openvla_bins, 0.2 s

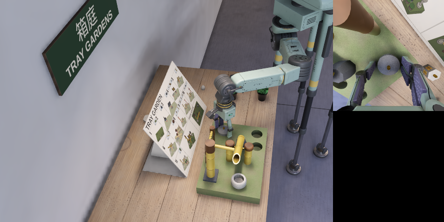R 250 77 1591, 10 72 69, -49 -57 66, 66. Base. Camera 2091, -10 -71 -69

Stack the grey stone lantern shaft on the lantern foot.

127 123 123 128 128 128 139 128 128 128
